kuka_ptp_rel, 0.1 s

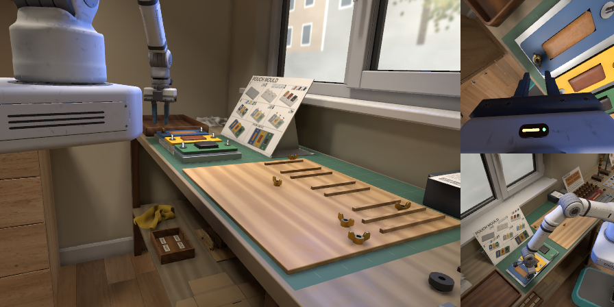R joints -45 56 89 0 35 0, 485 422 86, 0 0 -100, 71 -71 0, 30. Torso joints 610. Base. Camera -95 -633 270, 64 73 -24, 76 -65 5

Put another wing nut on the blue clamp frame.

PTP_REL {A1 1.70, A2 -1.55, A3 3.72, A4 0.00, A5 -2.31, A6 -2.69}
GRIP(25.8)
